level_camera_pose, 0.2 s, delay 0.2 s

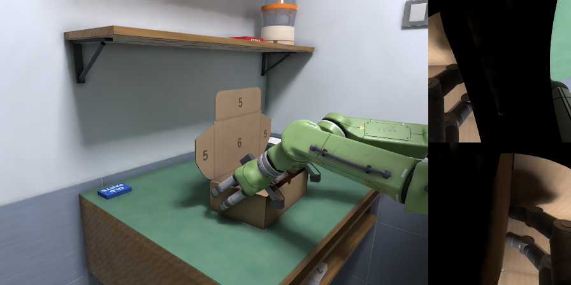R 181 333 875, -48 68 55, -64 16 -75, 5, tips 18 -5 144, 18 16 143, -18 12 144, -18 -8 146. L 28 322 681, -59 69 42, -61 -5 -79, 25, tips 18 11 148, 18 -29 147, -18 -19 147, -18 14 147. Base. Camera 366, 0 26 97, 100 -1 0
R545583469452568555436516425005t500500500i500500500m500500500r500500500 L507581420441569542439495421025t500500500i500500500m500500500r500500500 B500500500

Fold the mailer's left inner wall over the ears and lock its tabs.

R546586469451565558435517426000t500510495i500493498m500485493r500519489 L507581420441569542439495421000t500476486i500536485m500535481r500466481
